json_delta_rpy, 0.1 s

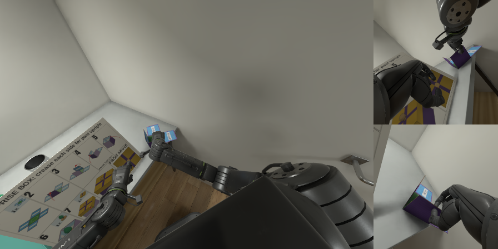R 557 -57 67, 32 -5 -95, 93 -20 32, 0, tips 14 31 91, 16 44 92, 6 37 53, -8 35 47, -18 35 43. L 425 100 99, 45 -12 -88, -85 23 -47, 12, tips 14 -22 91, 14 -57 92, 6 -36 62, -8 -33 55, -18 -33 50. Base. Head -26 49. Camera 123 -33 666, 59 -29 -75, -44 -90 0

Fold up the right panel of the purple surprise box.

{"right": {"grip": 0.08, "thumb": {"thumb_x": 0.0, "thumb_y": -5.5, "thumb_z": 0.0}, "index": {"index_x": 0.1, "index_y": 7.8, "index_z": 0.0}, "middle": {"middle_x": 0.0, "middle_y": -1.0, "middle_z": 3.1}, "ring": {"ring_x": 0.0, "ring_y": -0.1, "ring_z": 2.3}}}
